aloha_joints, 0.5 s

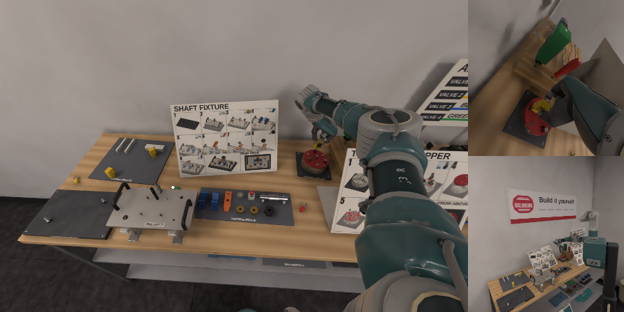R joints 83 50 -104 44 68 -91 118, 554 -566 121, -2 2 -100, -50 -87 0, 6, tips 16 32 124, 16 61 125, 7 45 63, -10 43 55, -22 42 51. Torso joints 822. Base. Head -20 47. Camera 129 -33 663, 64 -23 -73, -34 -94 0
[1.448, 0.871, -1.816, 0.775, 1.188, -1.586, 2.052, 0.06, 0.016, 0.032, 0.124, 0.016, 0.061, 0.125, 0.007, 0.045, 0.063, -0.010, 0.043, 0.055, -0.022, 0.042, 0.051, 0.822, 0.000, 0.000, 0.000, -0.349, 0.820]

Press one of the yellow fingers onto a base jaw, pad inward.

[1.445, 0.877, -1.828, 0.807, 1.163, -1.579, 2.055, 0.00, 0.017, 0.050, 0.118, 0.018, 0.043, 0.118, 0.007, 0.045, 0.063, -0.010, 0.042, 0.056, -0.021, 0.041, 0.052, 0.822, 0.000, 0.000, 0.000, -0.348, 0.820]
